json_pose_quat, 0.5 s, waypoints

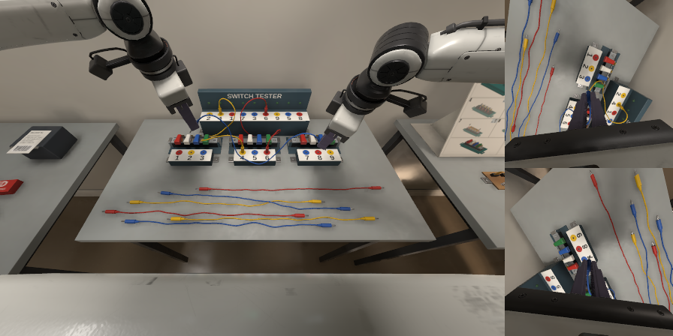R 486 -207 141, 28 0 -96, -80 55 -23, 10. L 516 167 186, 25 -3 -97, 85 49 20, 9. Base. Head 0 54. Camera 142 0 492, 58 0 -81, 0 -100 0
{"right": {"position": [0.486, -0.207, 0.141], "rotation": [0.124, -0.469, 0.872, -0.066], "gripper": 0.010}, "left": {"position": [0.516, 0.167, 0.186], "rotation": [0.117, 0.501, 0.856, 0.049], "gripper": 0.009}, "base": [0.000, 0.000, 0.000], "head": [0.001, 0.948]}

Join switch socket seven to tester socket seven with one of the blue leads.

{"right": {"position": [0.522, -0.200, 0.143], "rotation": [0.322, -0.304, 0.895, 0.046], "gripper": 0.000}, "left": {"position": [0.642, 0.072, 0.194], "rotation": [0.316, 0.355, 0.877, -0.075], "gripper": 0.000}, "head": [-0.001, 0.947]}
